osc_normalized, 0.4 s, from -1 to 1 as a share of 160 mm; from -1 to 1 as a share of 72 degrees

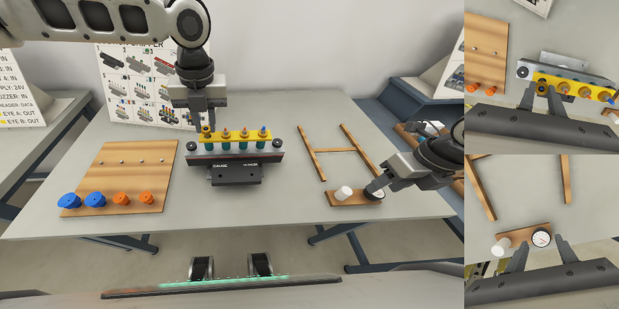R 272 -403 59, 0 0 -100, 0 -100 0, 53. L 414 47 159, 0 0 -100, 0 -100 0, 24. Base. Head -3 52. Camera 115 -4 425, 61 -3 -79, -5 -100 0

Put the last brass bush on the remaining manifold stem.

[0.000, 0.000, 0.000, 0.000, 0.000, 0.000, 0.04, 0.006, -0.003, -0.029, 0.000, 0.000, 0.000, 0.68, 0.000, 0.000, 0.000, 0.000, 0.000]
